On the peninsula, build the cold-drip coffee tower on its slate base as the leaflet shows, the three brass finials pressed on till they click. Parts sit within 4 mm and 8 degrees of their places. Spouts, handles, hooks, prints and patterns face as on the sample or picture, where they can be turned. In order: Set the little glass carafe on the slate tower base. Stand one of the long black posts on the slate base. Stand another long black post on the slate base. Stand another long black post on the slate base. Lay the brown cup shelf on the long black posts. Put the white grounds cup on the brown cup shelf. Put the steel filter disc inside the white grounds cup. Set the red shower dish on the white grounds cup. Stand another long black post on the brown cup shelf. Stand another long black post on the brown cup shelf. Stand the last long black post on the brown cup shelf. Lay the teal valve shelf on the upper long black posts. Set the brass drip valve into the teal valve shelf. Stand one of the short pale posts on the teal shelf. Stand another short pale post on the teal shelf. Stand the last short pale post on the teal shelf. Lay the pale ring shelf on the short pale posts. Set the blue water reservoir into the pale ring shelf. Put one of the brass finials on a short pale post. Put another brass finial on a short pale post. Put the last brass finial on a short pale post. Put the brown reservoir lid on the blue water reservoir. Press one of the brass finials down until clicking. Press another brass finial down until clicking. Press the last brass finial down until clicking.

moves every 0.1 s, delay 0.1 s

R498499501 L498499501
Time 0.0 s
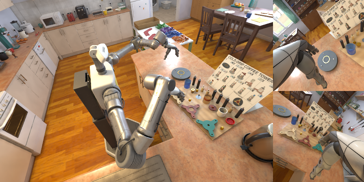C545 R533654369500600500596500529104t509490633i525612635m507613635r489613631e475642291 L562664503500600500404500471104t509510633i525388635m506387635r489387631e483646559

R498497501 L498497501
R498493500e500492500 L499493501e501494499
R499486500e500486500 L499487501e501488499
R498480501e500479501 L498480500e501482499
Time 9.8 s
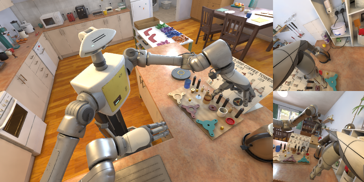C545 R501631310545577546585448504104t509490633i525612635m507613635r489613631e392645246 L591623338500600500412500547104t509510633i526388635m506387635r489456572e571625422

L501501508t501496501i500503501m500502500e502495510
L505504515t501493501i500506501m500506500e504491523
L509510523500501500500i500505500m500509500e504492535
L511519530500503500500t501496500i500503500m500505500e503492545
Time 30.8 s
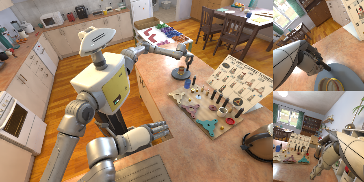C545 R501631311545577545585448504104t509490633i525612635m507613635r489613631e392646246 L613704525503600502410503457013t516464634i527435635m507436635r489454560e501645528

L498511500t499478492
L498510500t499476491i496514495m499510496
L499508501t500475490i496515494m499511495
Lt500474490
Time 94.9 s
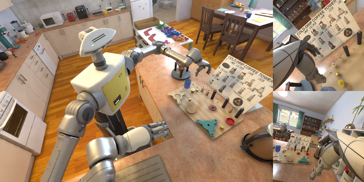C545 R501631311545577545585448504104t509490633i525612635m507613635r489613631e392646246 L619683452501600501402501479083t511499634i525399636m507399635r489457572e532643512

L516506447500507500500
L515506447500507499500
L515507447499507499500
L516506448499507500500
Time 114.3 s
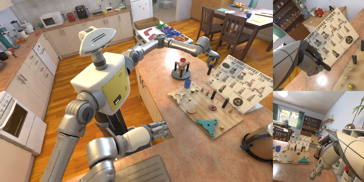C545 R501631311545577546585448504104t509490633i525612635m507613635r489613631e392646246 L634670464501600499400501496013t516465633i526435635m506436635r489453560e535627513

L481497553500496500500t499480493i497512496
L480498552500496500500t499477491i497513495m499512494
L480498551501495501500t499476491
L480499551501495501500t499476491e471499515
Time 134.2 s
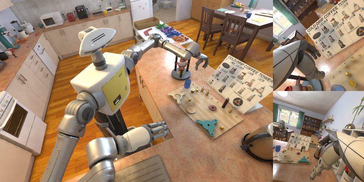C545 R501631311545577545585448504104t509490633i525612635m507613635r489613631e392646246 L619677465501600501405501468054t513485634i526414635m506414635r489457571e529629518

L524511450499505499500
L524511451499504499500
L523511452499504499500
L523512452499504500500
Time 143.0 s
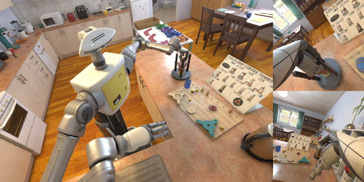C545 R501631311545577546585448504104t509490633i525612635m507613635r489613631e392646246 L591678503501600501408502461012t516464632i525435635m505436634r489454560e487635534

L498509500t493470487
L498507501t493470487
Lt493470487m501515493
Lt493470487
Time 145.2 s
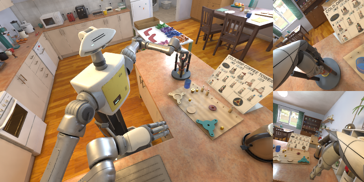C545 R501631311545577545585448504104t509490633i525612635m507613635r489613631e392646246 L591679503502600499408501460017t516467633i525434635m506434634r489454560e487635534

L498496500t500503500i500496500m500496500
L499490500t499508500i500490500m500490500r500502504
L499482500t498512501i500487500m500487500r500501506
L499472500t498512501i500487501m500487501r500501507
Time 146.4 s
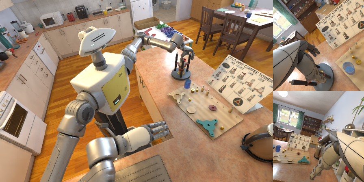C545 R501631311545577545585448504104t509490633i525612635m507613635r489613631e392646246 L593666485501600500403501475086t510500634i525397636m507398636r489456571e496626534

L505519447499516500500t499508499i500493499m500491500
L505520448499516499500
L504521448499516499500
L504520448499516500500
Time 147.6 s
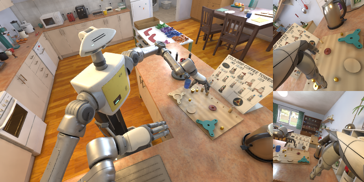C545 R501631311545577545585448504104t509490633i525612635m507613635r489613631e392646246 L600693419500600500409500541104t509510633i526388635m507387636r489456572e534642511

L504520447499516500500
L504520447499516499500
L505521447499515499500
L505522448500515500500
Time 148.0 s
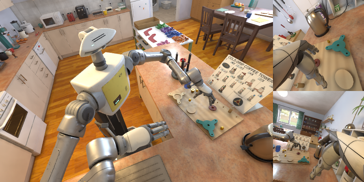C545 R501631311545577545585448504104t509490633i525612635m507613635r489613631e392646246 L602702396500600500421500561104t509510633i526388635m507387636r489456572e544654495

L504522448500515500500
L504522449499515499500
L504522453499514499500
L504521460499511500500
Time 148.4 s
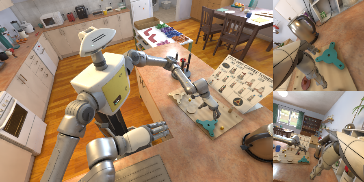C545 R501631311545577545585448504104t509490633i525612635m507613635r489613631e392646246 L605712375500600500436499577104t509510633i526388635m507387636r489456572e551661477

L503518469499507500500
L501514479
L500509488499501499500
L499504496
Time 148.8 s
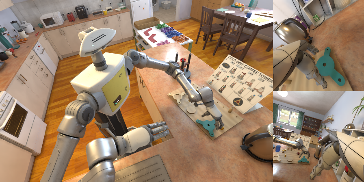C545 R501631310545577546585448504104t509490633i525612635m507613635r489613631e392646246 L606719363499600500443499582104t509510633i526388635m507387636r489456572e555665464

hold
hold
hold
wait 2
L500500501
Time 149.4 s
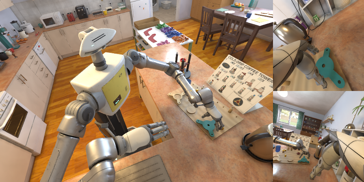C545 R501631311545577546585448504104t509490633i525612635m507613635r489613631e392646246 L606720362500600500443500582104t509510633i526388635m507387636r489456572e554666463

L500500502
L500499502
hold
hold
L499505501t500497501i500503501m500501500
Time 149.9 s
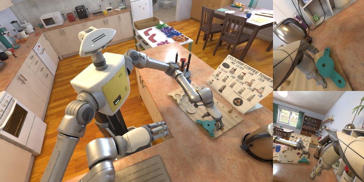C545 R501631311545577546585448504104t509490633i525612635m507613635r489613631e392646246 L606720362500600500443500582104t509510633i526388635m507387636r489456572e554666463

L499512501t501494501i500506501m500504500
L498515501t501491501i500509501m500508500
L498513501t502490500i500510500m500510500
L499509501t502491500i500509500m500511500
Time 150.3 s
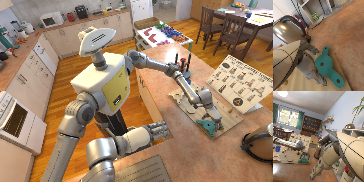C545 R501631311545577546585448504104t509490633i525612635m507613635r489613631e392646246 L606724362500600500443500582095t510504634i525394636m507391636r489456572e553668463

L499506501t501492500i500509500m500511500
Lt500498500i500499500m500502500r500500499
Lt500488500i500504500m500503499r500500497
Lt501476499i499510500m500507499
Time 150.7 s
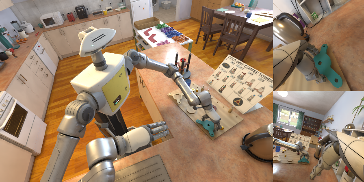C545 R501631311545577546585448504104t509490633i525612635m507613635r489613631e392646246 L606727362500600500443500582078t511496634i526402636m507403636r489456571e552670462

Lt501472498i499514500m500511499r500500497
Lt501472497i499518499m500515498r500500497
Lt501472496i499519499m500515498r500500497
L500498501t501472496r500500497
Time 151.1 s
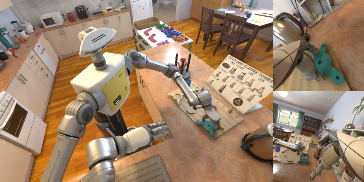C545 R501631311545577546585448504104t509490633i525612635m507613635r489613631e392646246 L606728362500600500443500582073t512492634i526402636m507404635r489456568e552670462

L500493502t501471497m500513499r500499497
L499485504t501470497m500512499r500499497
L498477511t501471497i498516500r500499497
L498471520500498500500t501472497i498515500m500510499r500499497e504482520
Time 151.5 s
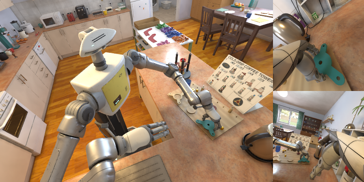C545 R501631311545577546585448504104t509490633i525612635m507613635r489613631e392646246 L606725363500600500443500582072t511493634i526404635m507406635r489455564e553669463

L497468534500492500500t501473498
L496468543500487500500t501473498r500499498
L495470549500484501500t501472497
L495471551500483501500t501471497i498517500m500511499
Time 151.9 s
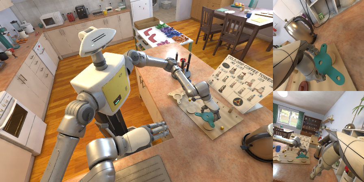C545 R501631311545577546585448504104t509490633i525612635m507613635r489613631e392646246 L605712375501600500435501576072t511493634i526403635m507406635r489454561e552662476

L496473552500483500500t501470496m500512498
L496475552500482500500t501470496
L496475553501482501500t501470496
L495475553501482501500t501471496
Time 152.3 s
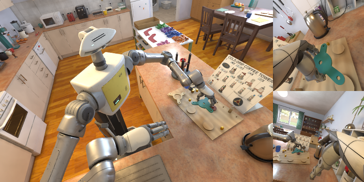C545 R501631311545577546585448504104t509490633i525612635m507613635r489613631e392646246 L603701397501600499418501557072t511493634i526403636m507406635r489454560e545656493

L495475553501482500500t501472497
L495475553500482500500t500473497i499516499m500511498e482469531
L496474553500481501500t500476498i499515500m500510499e482464530
L496474553501481501500t500477498i499514500m500508499
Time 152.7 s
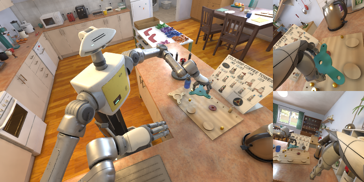C545 R501631311545577546585448504104t509490633i525612635m507613635r489613631e392646246 L602691419501600499406501534072t511493634i526403636m507406635r489454560e536644508

L495475553501482500500t500480499i498511500m500507499
L495475553501482500500t500481499i498512500
L495474553500481501500t500480499
L496474553500481500500t500473498i499515500m500510499
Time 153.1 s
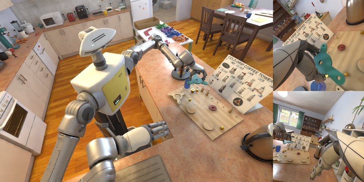C545 R501631311545577546585448504104t509490633i525612635m507613635r489613631e392646246 L600680441501600499400501507073t511493634i526403635m507406635r489454560e527627520

L495474552501482500500t501471497i499517500m500511499e473468515
L495475552501482500500t501469496i498519499m500513498
L496475552501482500500t501469496i498519499m500514498
L496475554501481501500t501469496
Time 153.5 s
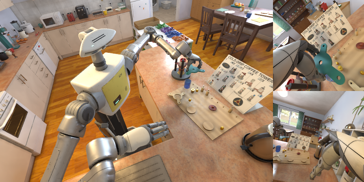C545 R501631311545577546585448504104t509490633i525612635m507613635r489613631e392646246 L599670463501600499402500481072t511493634i526403635m507406635r489454560e515615527

L495480554501481501500t501469496m500513498
L495486554501481500500t501471496i498517499m500512498e481512507
L495492555501481500500t500473497m500511499e482511506
L494498556501481500500t500475498i498515500m500510499e483510505
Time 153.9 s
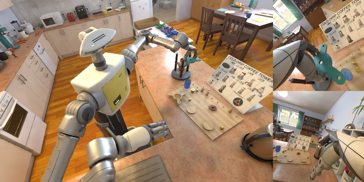C545 R501631311545577546585448504104t509490633i525612635m507613635r489613631e392646246 L597661485501600499410500456072t511493634i526404635m507407635r489454560e505622531

L494503556501480501500t500478498i498513500m500508499e486509504
L495503555501481500500t500482499i499511500m500506499e488507503
L495505549501484500500t499483499i499510500
L495507542501488500500t499483499i499511500
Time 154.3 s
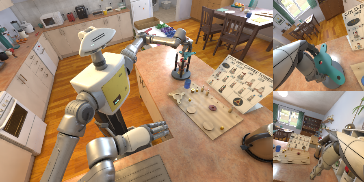C545 R501631311545577546585448504104t509490633i525612635m507613635r489613631e392646246 L596661508500600499426500433072t511493634i526403635m507406635r489454560e498626533

L496508530501493500500t500479499i498513500m500508499
L497507519t500475498i498515500m500510499
L498504509t500474498
L498501503t500473498i499516500m500511499
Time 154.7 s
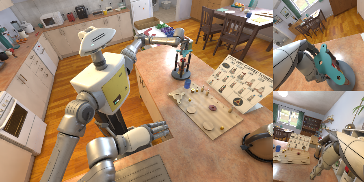C545 R501631311545577545585448504104t509490633i525612635m507613635r489613631e392646246 L595665521500600500434500425072t511493634i526403635m507406635r489454560e495630534

Lt500473498m500510499
Lt500474498
Lt500472497i498517499m500511498
Lt500469496i498518499m500512498
L498498499t500469496m500513498
Lt500470496m500512498
L498498499t500472497i498516500m500511499
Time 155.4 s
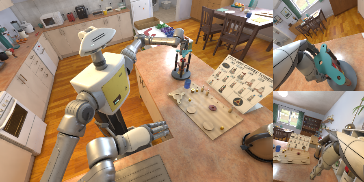C545 R501631311545577545585448504104t509490633i525612635m507613635r489613631e392646246 L594665522500600500434500425072t511493634i526404635m507407635r489454560e494630534

Lt500474498i498515500m500510499
Lt500477498i498513500m500508499
Lt499479499
L499500500t499479499
L500502500500501500500t499478498
L500503500500502500500t500471497i498517500m500511499
L499505500t500468496i498518499m500512498
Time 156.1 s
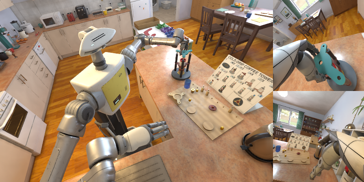C545 R501631311545577545585448504104t509490633i525612635m507613635r489613631e392646246 L595666522500600500433500425072t511494634i526404635m507407635r489454560e494630534

L498506500t500468496
L498505500t500468496
L498506500t500469496
L499510500t500470496i498517499
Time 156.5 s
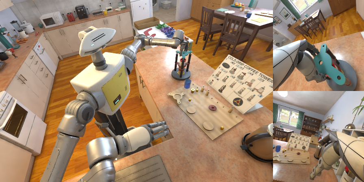C545 R501631311545577545585448504104t509490633i525612635m507613635r489613631e392646246 L595668522500600500432500426072t511493634i526404635m507407635r489454560e494631534

L499511500t500472497i499516500m500510499e500500500
L498509500t499475498i499514500m501509499
L498505500t499478498i499513500m501508499
L498503500t499479498i498513500m500508499
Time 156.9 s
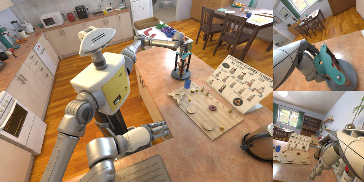C545 R501631311545577545585448504104t509490633i525612635m507613635r489613631e392646246 L595673522500600500432500426072t511493634i526404635m507407635r489454560e493632534

Lt499479499m500507499
Lt499479499
Lt499479499m500508499
Lt500473498i498516500m500510499
Lt500469496i498518499m500512498
Lt500484499i499509500m500506499
L499499500t500501500i500499500m500500501
Lm500499500
Lt500501500i500499500m500499500
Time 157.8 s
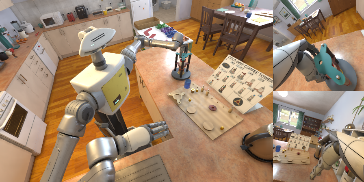C545 R501631311545577546585448504104t509490633i525612635m507613635r489613631e392646246 L595674522500600500432500426075t511495634i526403635m507406635r489454560e493632534

Li500499500m500499500
Lt500501500i500499500m500499500
L498498499t499505500i500495500m500495500r500500501
L498497499t499508500i500492500m500491500r500502505
L499495500m500491500r500503507
L499491500i499497500r500503507
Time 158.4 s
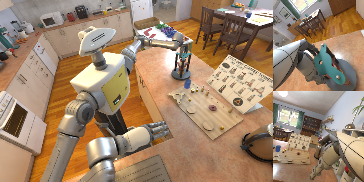C545 R501631311545577545585448504104t509490633i525612635m507613635r489613631e392646246 L595673522500600500432500426089t510502634i526395635m507398635r489455563e493632534

L499486500i499501500r500501506
L498483500t500499500r500500504
L498483500t500499500i500501500r500499503
L498487499
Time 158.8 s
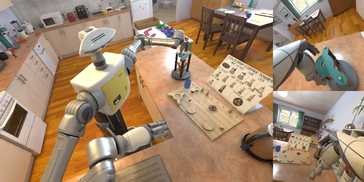C545 R501631311545577545585448504104t509490633i525612635m507613635r489613631e392646246 L595668522500600500432500426092t510503634i525395635m507395635r489457570e493631534

L499491499r500500501
hold
hold
hold
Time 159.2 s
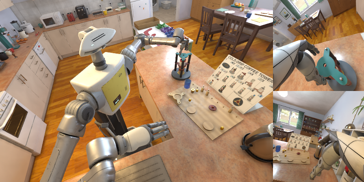C545 R501631311545577545585448504104t509490633i525612635m507613635r489613631e392646246 L595665522500600500432500426092t510503634i525395635m507395635r489457571e494630534

L499495495t501496500i500504500m500504500
L500491488500501500500t501492500i500507500m500507500
L502489477500505500500t502490500i500510500m500510500
L503492467500508500500t502490500i500510500m500511500e512488498
L504501458500510500500t501495500i500510500m500511500
